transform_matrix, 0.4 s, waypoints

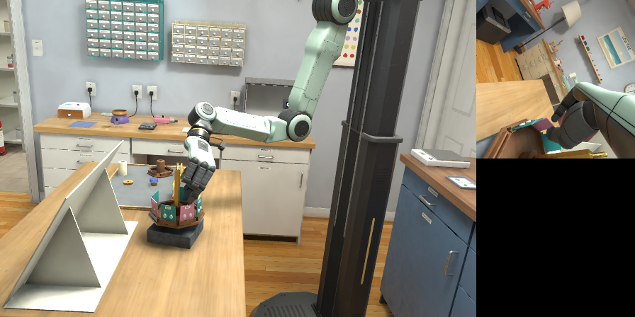R 558 301 149, 40 28 -87, -24 95 19, 4, tips 20 39 148, 21 73 150, 8 52 89, -14 48 79. Base. Camera 639 1329 601, -19 -93 -31, -98 18 6
matrix: -0.884 -0.244 0.399 0.558 -0.135 0.950 0.281 0.301 -0.448 0.194 -0.873 0.149; gripper: 0.004; thumb: 0.020 0.039 0.148; index: 0.021 0.073 0.150; middle: 0.008 0.052 0.089; ring: -0.014 0.048 0.079
base: 0.000 0.000 0.000

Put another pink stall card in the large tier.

matrix: -0.909 0.291 0.299 0.523 0.326 0.942 0.075 0.199 -0.260 0.166 -0.951 0.153; gripper: 0.005; index: 0.021 0.072 0.150
